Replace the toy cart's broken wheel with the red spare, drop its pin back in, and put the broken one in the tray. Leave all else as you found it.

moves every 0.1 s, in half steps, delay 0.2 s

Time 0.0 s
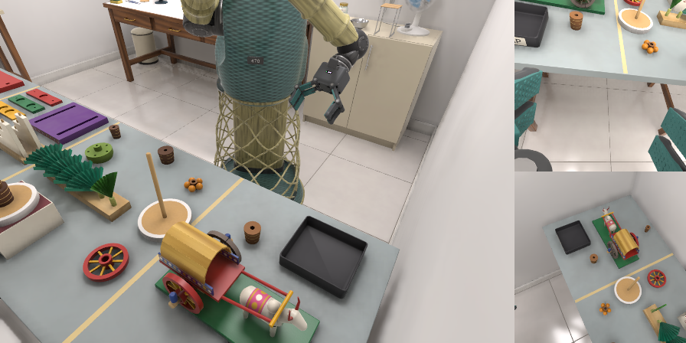C539 R539607442447563444430504571112e475498466

hold
R494496495499502502500
R483490486495502506500
R465480470488504511500
R445468453484508515500
R431460442480512520500
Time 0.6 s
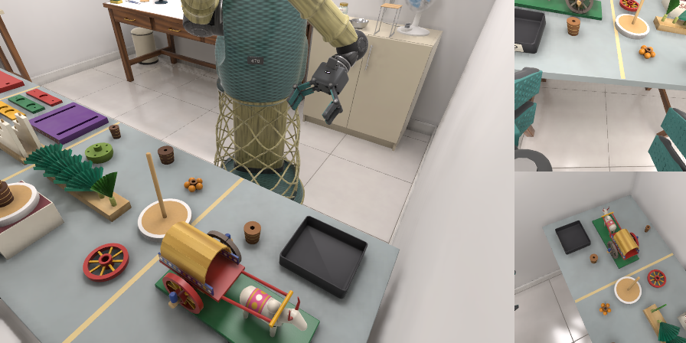C539 R536605440444560443431504572112e475497467

R426456439478512523500
R427458441479510524500
R431458442481510523500
R444466452483510520500
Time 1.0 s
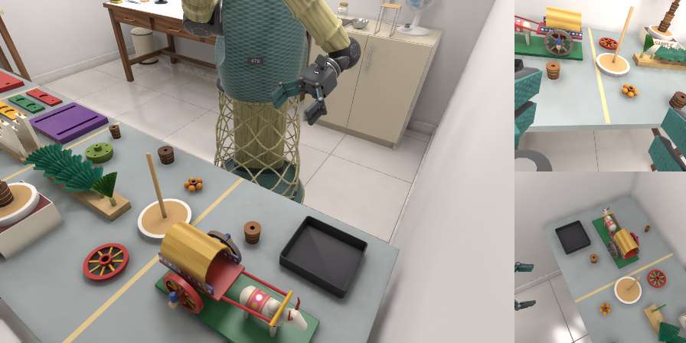C539 R521597427431542440436505577112e473492471

R461478469488506514500
R482488484494502508500
R494494495
hold
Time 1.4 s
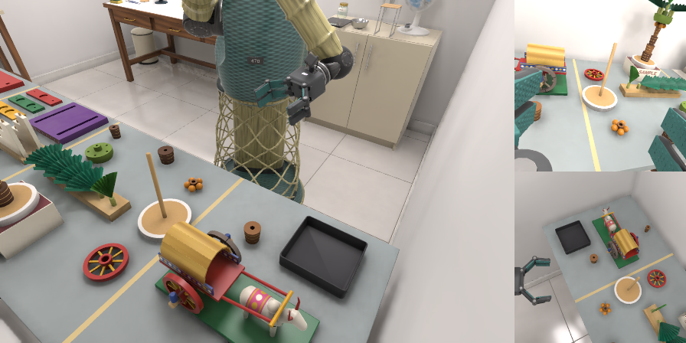C539 R510590418424527441440505580112e474489474

hold
R500502500
R496504492500496500500
R494508479504492498460
R492514457507482495460
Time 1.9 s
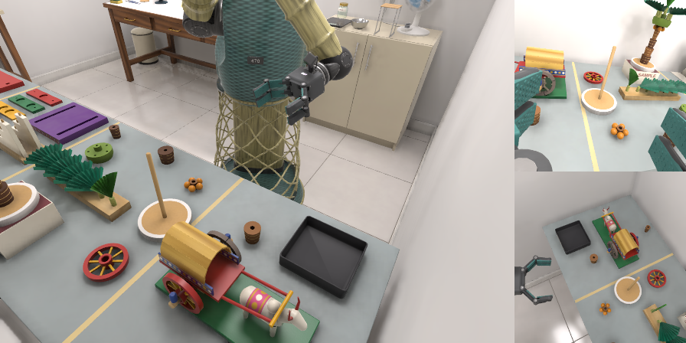C539 R510590417424526441440505580112e474489474

R489522436509472492460
R488530419513464490460
R485534406516460490462
R482536404516466490500
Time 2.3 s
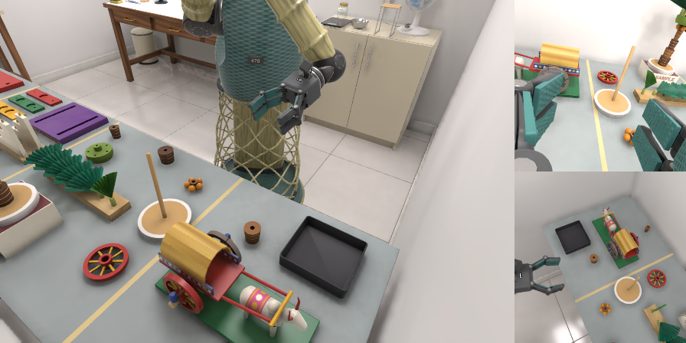C539 R508593408432531433431504572071e467489472

R484540405516478490500
R483544409515490492500
R482548414515498492500
R478554424512500495500
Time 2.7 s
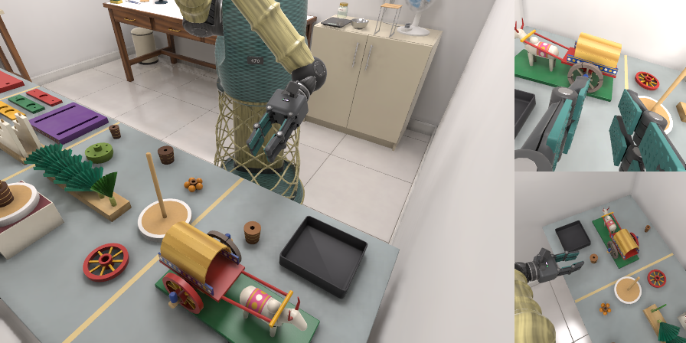C539 R505602388451544425416501555034e452495466

R476554435510502495500
R479550451
R483540464
R488528480
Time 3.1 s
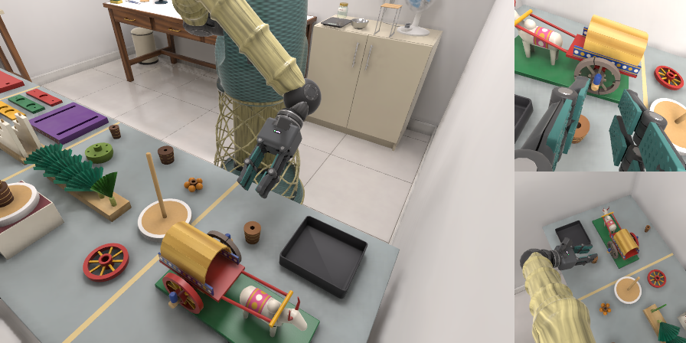C539 R500613371453553430417500555034e447506458

R493516489
R498506496
hold
hold
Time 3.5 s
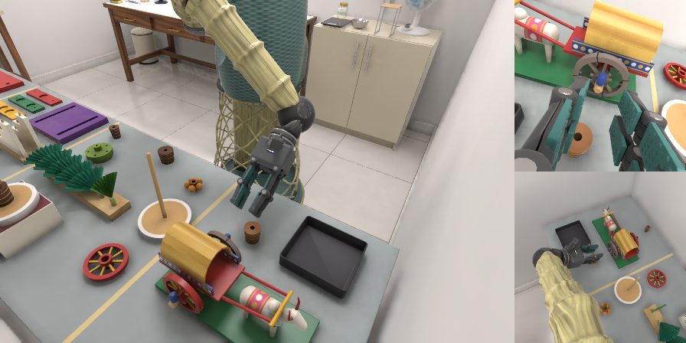C539 R497620365453554430417500555034e446512455

hold
R497506495500500500496
R492512488
R487522478
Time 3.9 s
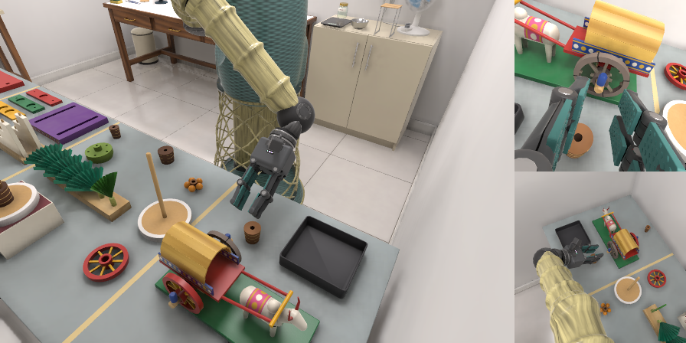C539 R497620365453554430417500555034e446512454

R481530470501500498500
R479532469
R481530470
R485522477
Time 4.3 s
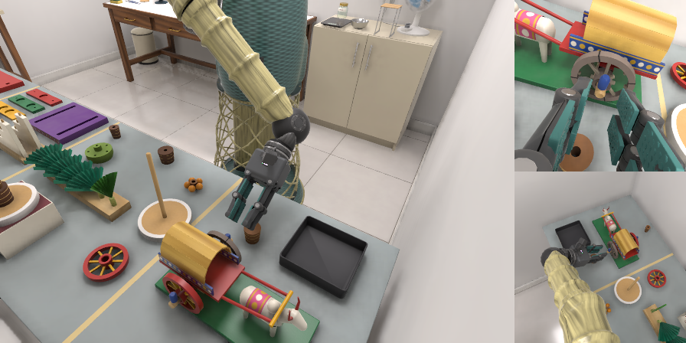C539 R494626360453554430417500556030e445516452

R489514482
R493508489
R495504493
hold
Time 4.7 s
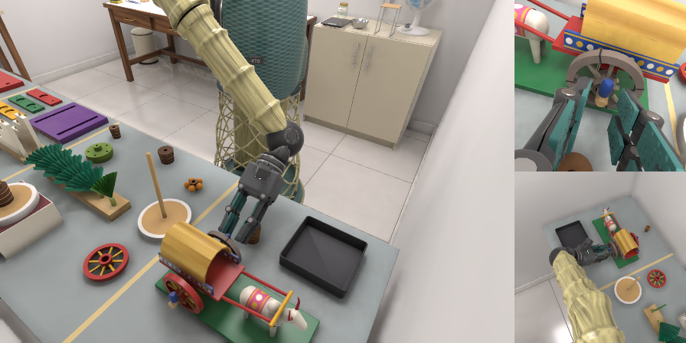C539 R491630355454554430417500556030e444521450

R500500500
R502500501500500500478
hold
hold
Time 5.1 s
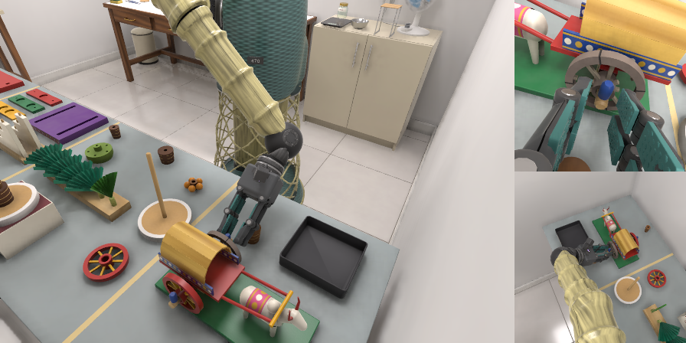C539 R490631354454554430417500555030e444522450

hold
hold
hold
R500494500500500500495
R500488500
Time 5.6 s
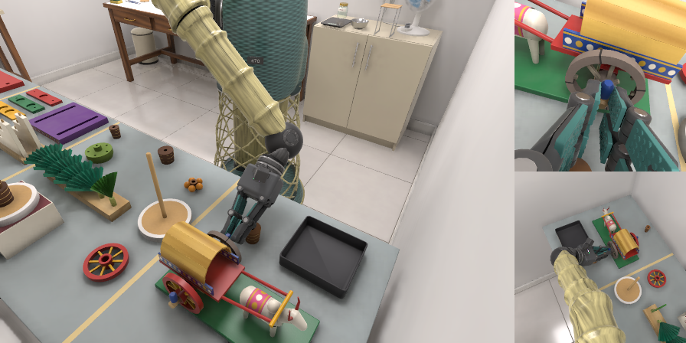C539 R490631354454554430417500555012e444522450

R500480500
R500472500
R500464500502498501500e500474513
R502460501505494507500
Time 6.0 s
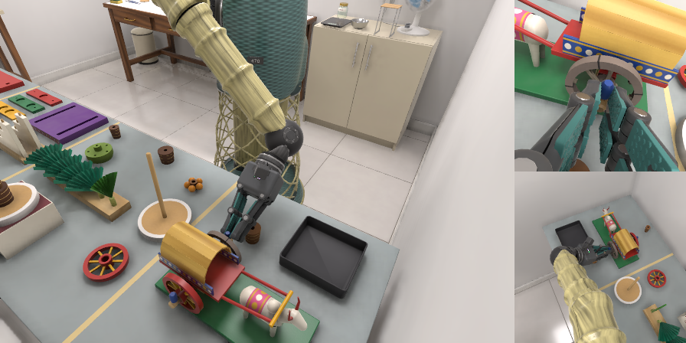C539 R490628354454554430417500555011e443520450

R507454501513486516500
R513454498522476524500
R521456497531462534500
R531460497538448545500
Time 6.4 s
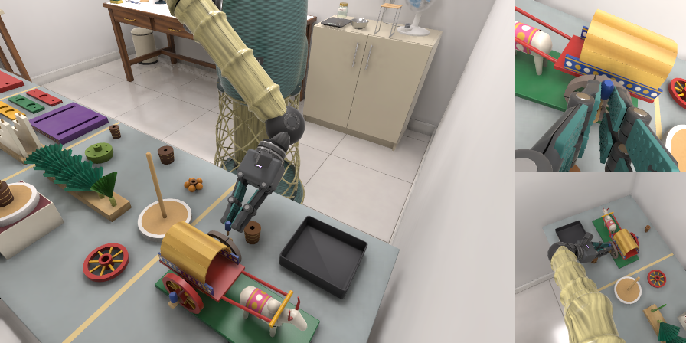C539 R491620354454555430414493550011e443514454

R541464498539440549500
R547470498539438549500
R549478497538436551500
R551486499534434550500
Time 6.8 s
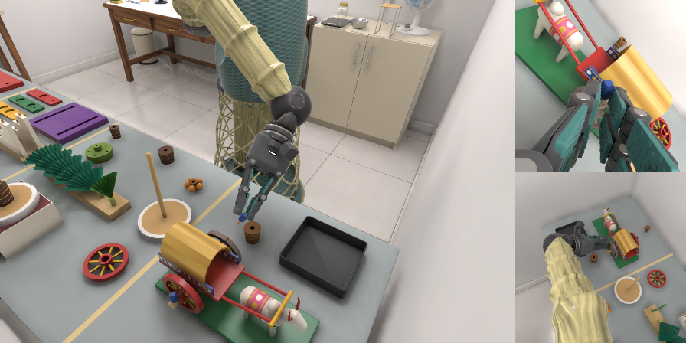C539 R497611354462560430411456511011e446506458

R554490498534434550500
R554494498534438550500
R555502497533438551500
R556508495533438551500
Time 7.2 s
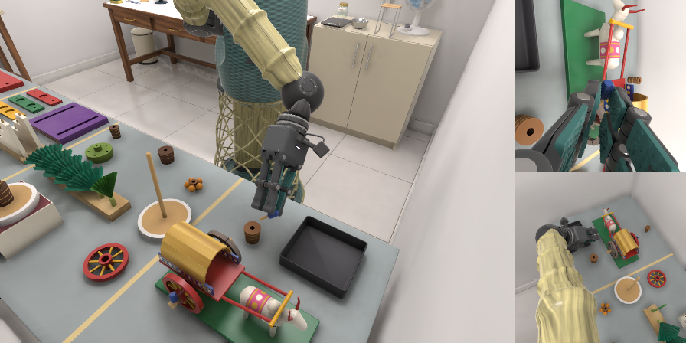C539 R509607353471567431442431457011e450503460

R556514495533440551500
R556520495534444550500
R555530494535446551500
R553536493535444551500
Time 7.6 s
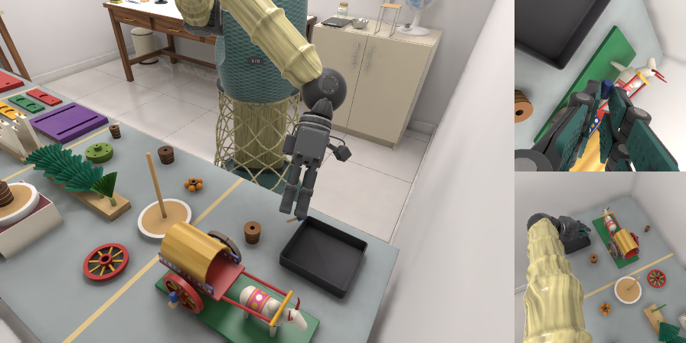C539 R521609352475573437498434425011e457507458

R552544494538440548500
R544550498538438545500
R533552499534442540500
R523548498527452530500
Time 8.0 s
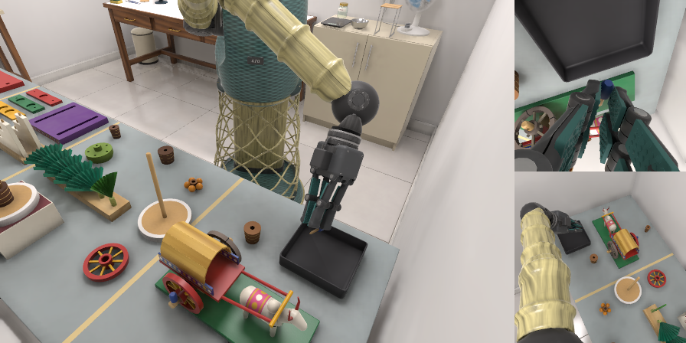C539 R533616351471580447552467421011e468519453

R513540500519466518500
R504528501511480509500
R500514500505492504500
R500504500
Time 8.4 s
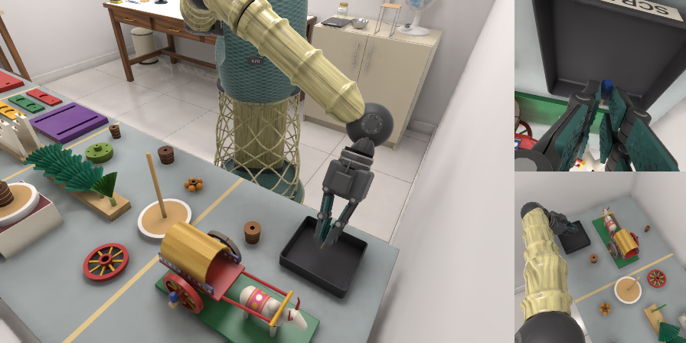C539 R538627351470583454581497442011e472530449

hold
hold
hold
R498506499
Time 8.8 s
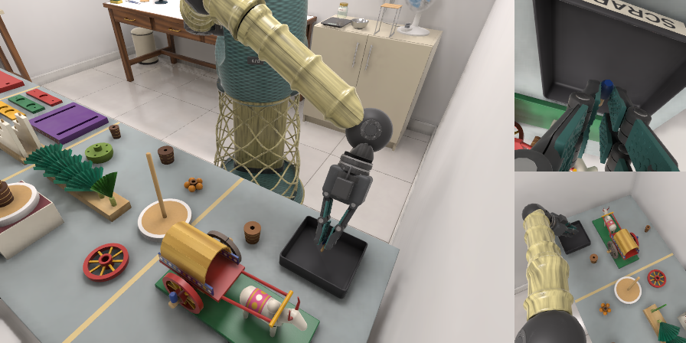C539 R539629351470584455583500445011e473532448

R498514499
R496526499
R494534498
R494534498
R496528499
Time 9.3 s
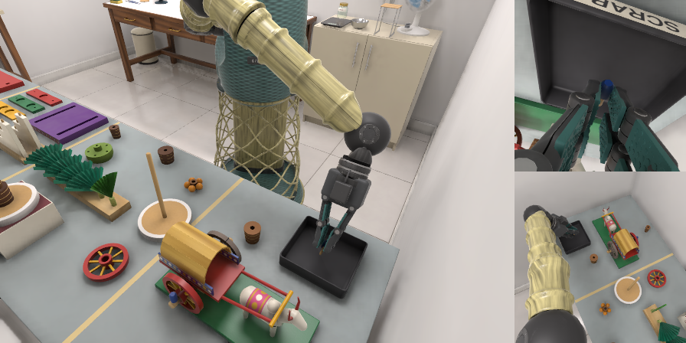C539 R538632351470584455583500445011e473533448

R500516500
R502508501
R500504500
R500502500500500500519
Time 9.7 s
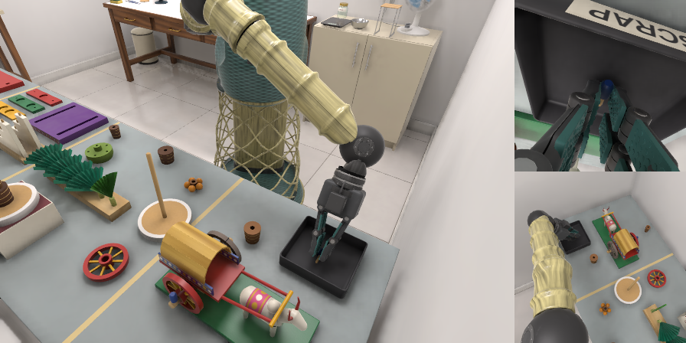C539 R537638350470584454583500445011e473537447

hold
hold
hold
hold
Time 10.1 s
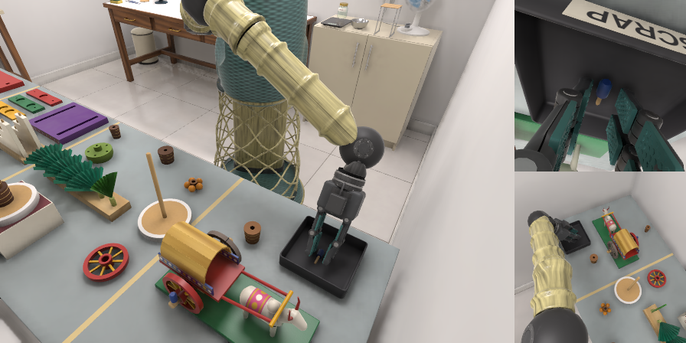C539 R537639350470584454583500445031e473537446

hold
hold
hold
hold
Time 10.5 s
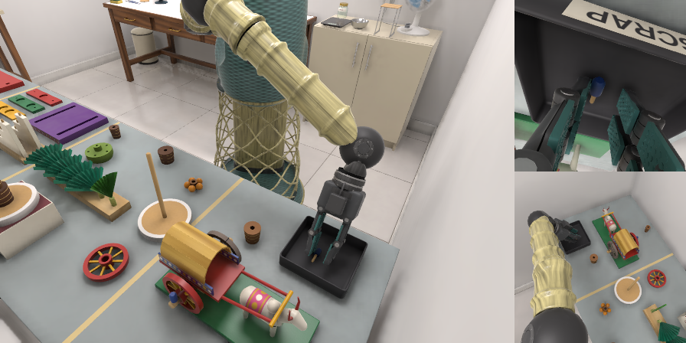C539 R537639350470584454583500445030e473537446

hold
R500492503
R500480503
R500462503498504499500
R499448504495508496540
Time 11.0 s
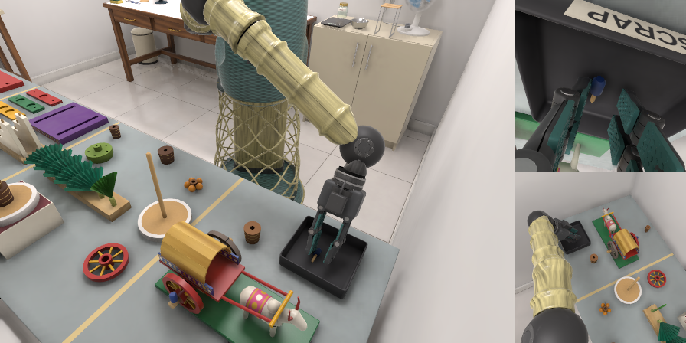C539 R537638350470584454583500445031e473537447

R495436506488520490540
R487432510480534480540e488438521
R475436511471546470540
R466444513464554462534
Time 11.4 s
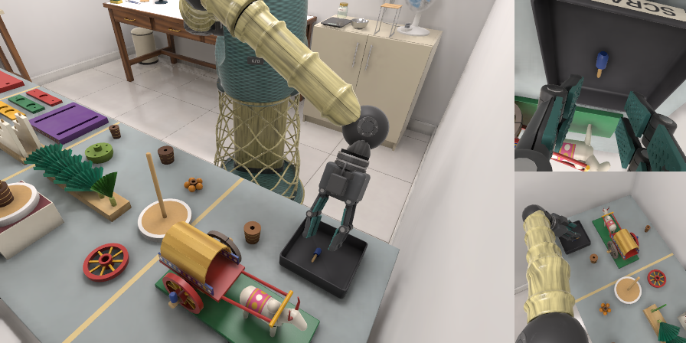C539 R537626351470582452576491436059e471530449

R456456512462556455500
R450464510462556452500
R447474510465554452500
R445480509466552450500
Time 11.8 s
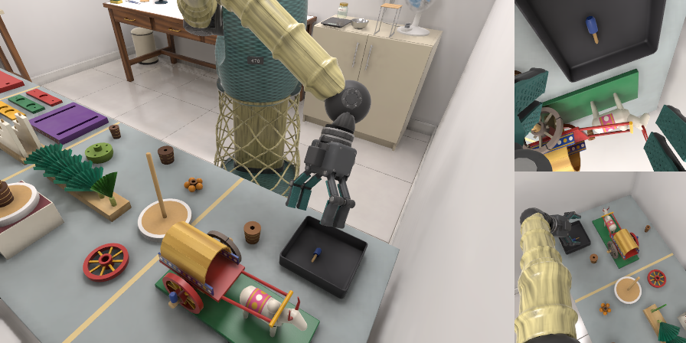C539 R528615354473577442537453420105e465514454

R444488507466554450500
R447494510468554452500
R448502511469556450500
R450508510469560450500
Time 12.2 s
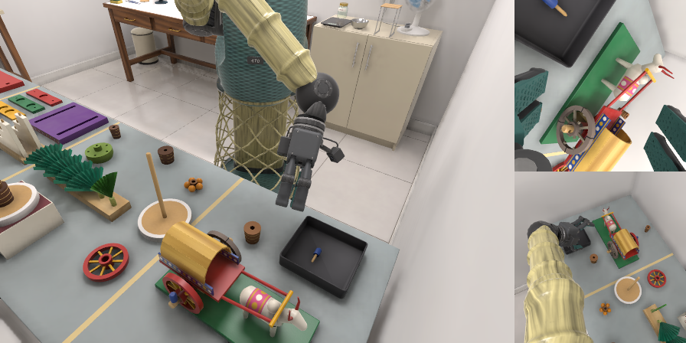C539 R516611356475570433483429432105e455505459

R451516508469562450500
R454520508468560452500
R458526506466560453500
R461528503464560453500
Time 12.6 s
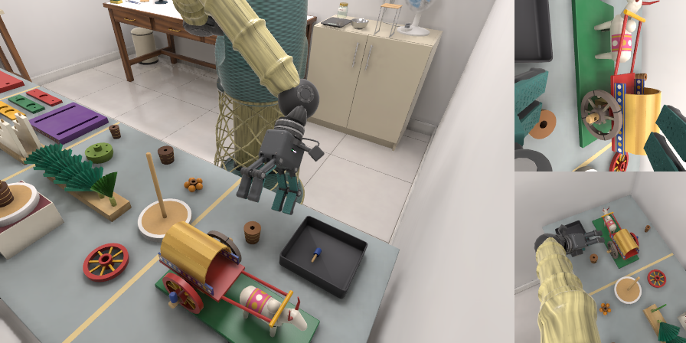C539 R505613358469564429432433469105e449504459

R466536500462560452500
R469540497461558451500
R472544492462550455500e497546476
R476546488463542460500e498552475
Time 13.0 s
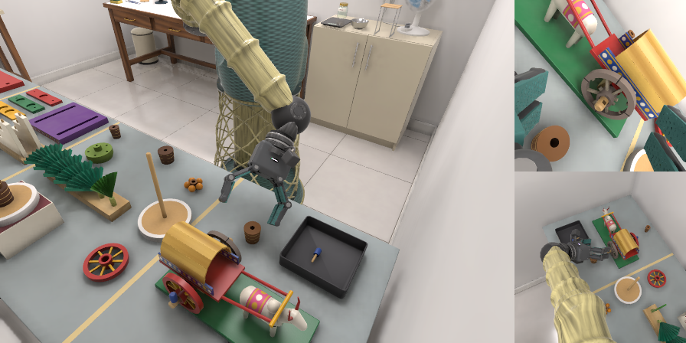C539 R497620358459557429410462522105e445511455

R480544486471532470500e495550478
R483542486481522479500
R489532488489512488500
R495520493
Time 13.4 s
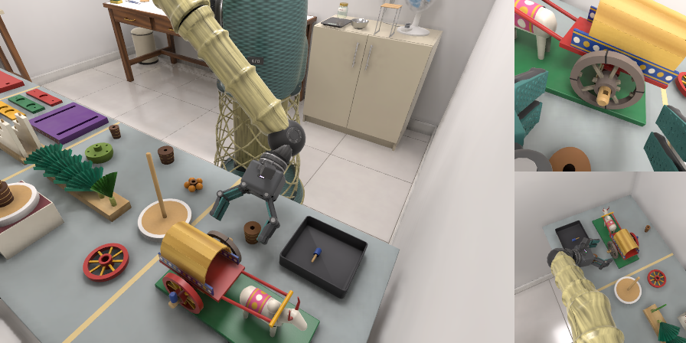C539 R491630355453552429415495553105e444522450

R498510496
hold
hold
R497500497
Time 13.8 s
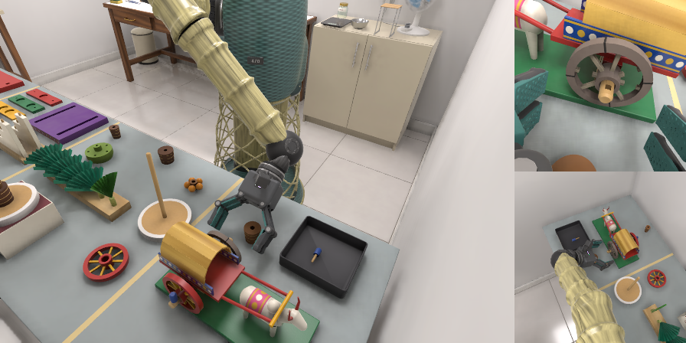C539 R490634354452551429417500556105e444527448

R494500492
R489502485
R484504481
R484504479
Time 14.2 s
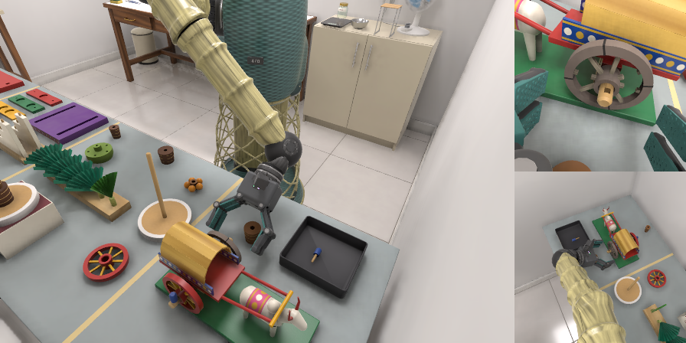C539 R489635353452551429417500556105e443527448

R487502481
R492500488
R495498493
hold
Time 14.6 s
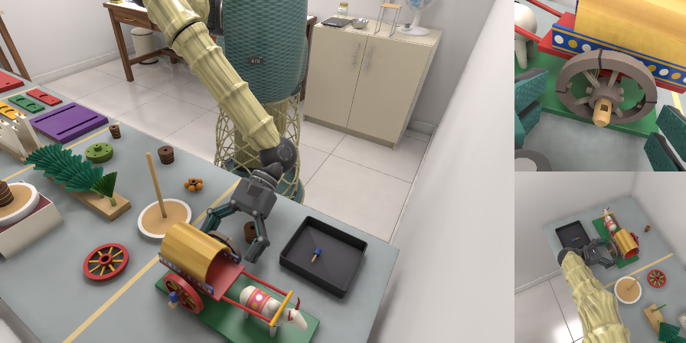C539 R486635348452551429417500556105e442529447

R500500500
R500500500500498500475
hold
R500498500500500500500
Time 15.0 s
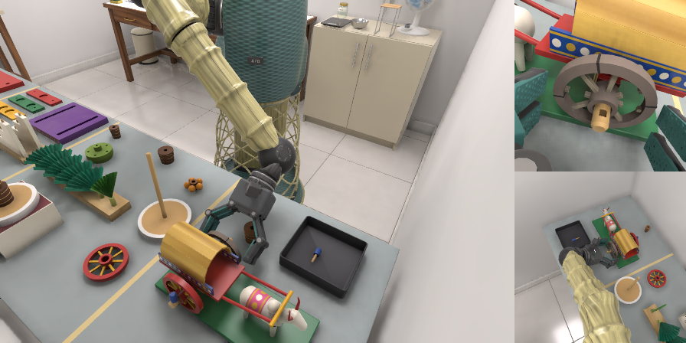C539 R486635348452551429417500556105e441529447

hold
hold
hold
R507500511
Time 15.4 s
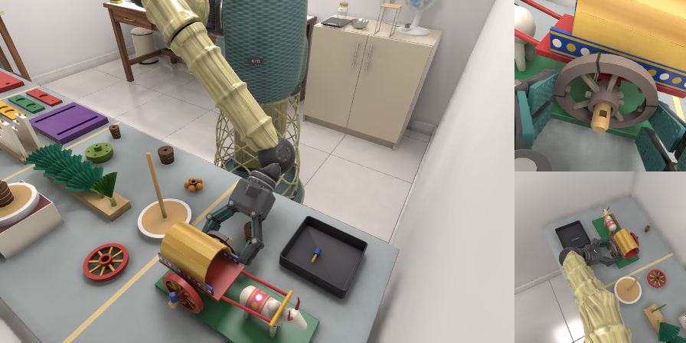C539 R486635348452551429417500555089e441529447

R514500520
R522500532
R526500538
R521500534
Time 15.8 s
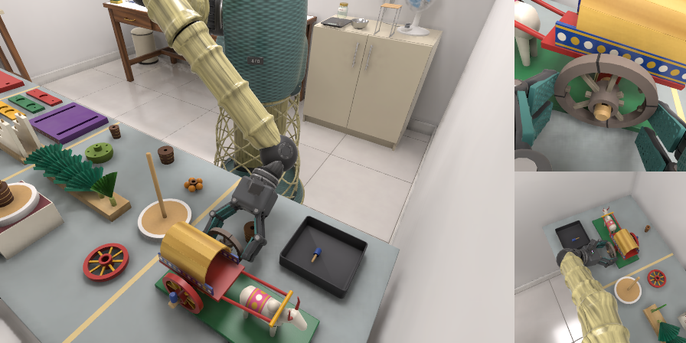C539 R488635351453551428417500555089e442528447

R516498524
R510490513
R503480505502498501500
R502468504508492506500
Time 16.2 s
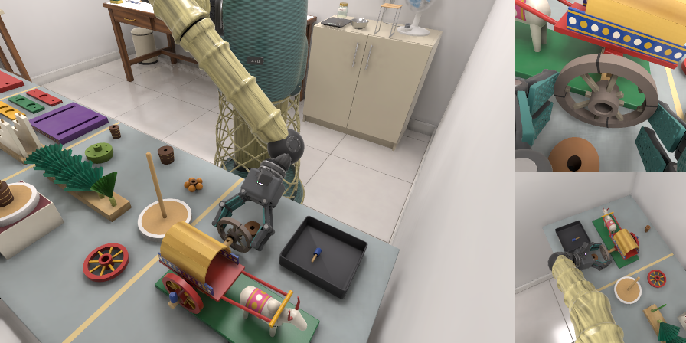C539 R492635357452551428417500555089e444527448

R502458504512484513500
R502454504522470524500
R501456508528458535500e494438529
R500466513533448541500
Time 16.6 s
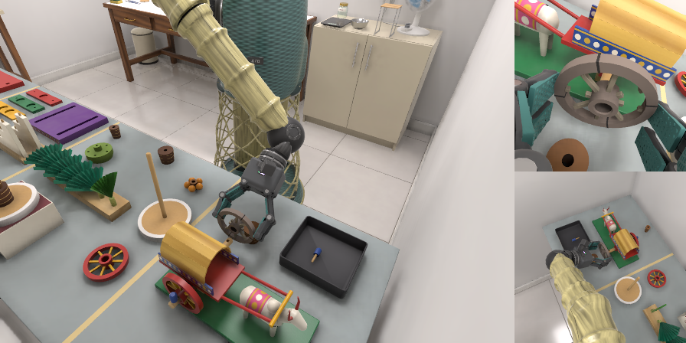C539 R492627358455553428412490547089e443521450

R500474513535442545500
R497480516534438547500
R496484520532436548500
R499486523529436549500
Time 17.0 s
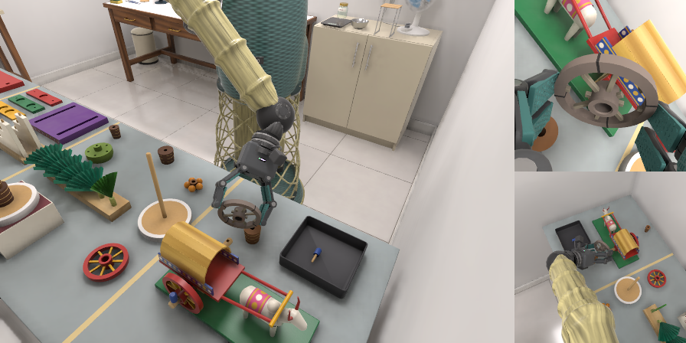C539 R492621360468559426412453502089e441508457

R498490524528436547500
R496494526525436548500
R495496527524436549500
R497500529523436551500e531456534
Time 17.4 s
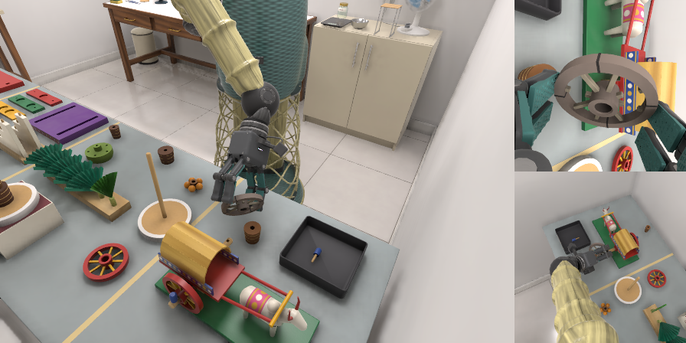C539 R492618366481565427446431452089e439497464

R499504528521436549500e541458535
R499506528520436551500e551462533
R497506529520434551500e564462533
R498510530520436551500e576466534
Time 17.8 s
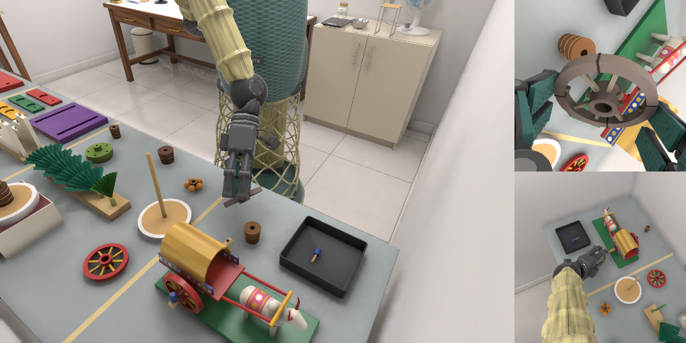C539 R491619372491572431504431428089e445488472

R498512530518436550500e591474535
R498516527518434550500e605482534
R498518524517436548500e609492532
R499520520513442543500e568502516
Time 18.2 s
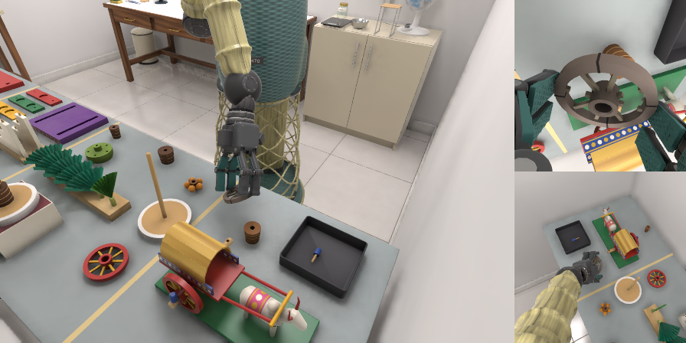C539 R490621378495578438563454437089e461481479

R498522514511448536500e520506498
R495528512511452530500e468510478
R495538509511454528500e430520462
R499548507509460523500e421532454
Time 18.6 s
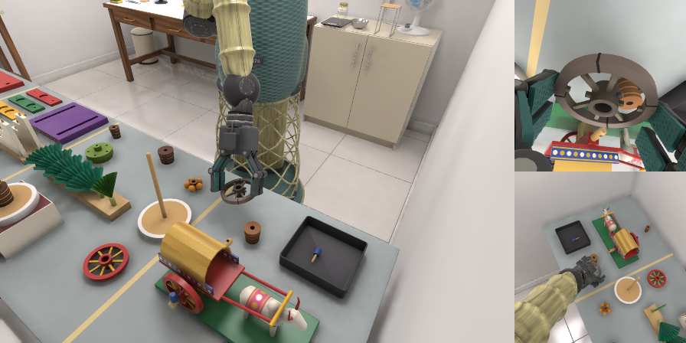C539 R490626382496583444593484468089e475480482

R499554504507474514500e441540455
R502552501504486508500e473536464
R502540501
R503528500
